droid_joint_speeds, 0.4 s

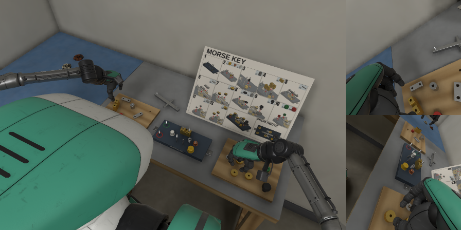R joints 74 76 -78 109 111 -59 -53, 431 -240 77, 0 0 -100, 23 97 0, 10, tips 16 29 124, 15 65 125, 6 43 74, -10 40 66, -21 39 59. L joints 118 75 -121 115 60 -56 60, 511 313 116, 1 -1 -100, -99 -15 0, 36, tips 15 -12 124, 15 -81 126, 6 -44 74, -10 -40 66, -22 -39 59. Torso joints 282. Base. Camera -45 -220 849, 58 28 -77, 44 -90 1

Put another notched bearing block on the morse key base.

[0.00, 0.00, 0.00, 0.00, 0.00, 0.00, 0.00, 0.89, 0.000, 0.000, 0.000, 0.000, 0.000, 0.000, 0.000, 0.000, 0.000, 0.000, 0.000, 0.000, 0.000, 0.000, 0.000, -0.12, -0.01, -0.02, -0.05, -0.18, -0.06, 0.30, 0.63, 0.000, 0.000, 0.000, 0.000, 0.000, 0.000, 0.000, 0.000, 0.000, 0.000, 0.000, 0.000, 0.000, 0.000, 0.000, 0.000, 0.000, 0.000, 0.000]
